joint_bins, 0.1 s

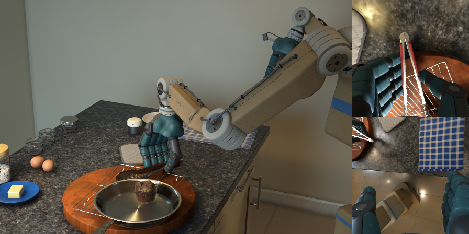R joints 55 1 69 34 -111 73, 623 7 281, -1 42 -91, 73 -62 -30, 156, tips 0 -96 181, 43 93 184, 14 93 184, -14 93 184, -43 93 184. L joints 21 38 76 31 -100 13, 502 514 81, -3 10 -99, -96 -28 0, 37, tips 0 33 181, 43 -30 183, 14 -30 183, -14 -30 183, -43 -30 183. Torso joints 732. Camera -1079 1159 908, 86 -37 -36, -39 -92 2

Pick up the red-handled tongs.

128 128 128 128 128 128 255 128 128 128 128 128 128 128 128 128 128 128 128 128 128 128 131 127 123 127 128 128 55 128 128 128 128 128 128 128 128 128 128 128 128 128 128 128 128
